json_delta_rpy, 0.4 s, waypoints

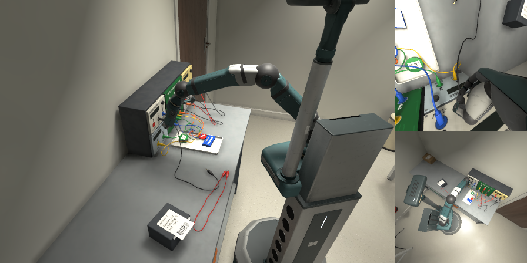R 387 622 179, 75 32 -58, -66 31 -69, 0, tips 18 38 105, 19 51 107, 7 44 68. Base. Camera -669 672 857, 80 -17 -58, -20 -98 0

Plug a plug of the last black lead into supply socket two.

{"arm": {"position": {"x": 6.6, "y": 12.7, "z": -0.1}, "rotation": {"roll": 0.1, "pitch": -0.1, "yaw": 0.0}, "thumb": {"thumb_x": 0.5, "thumb_y": 10.0, "thumb_z": -4.8}, "index": {"index_x": 2.1, "index_y": -10.8, "index_z": -6.3}, "middle": {"middle_x": 0.0, "middle_y": 0.0, "middle_z": -4.2}}}
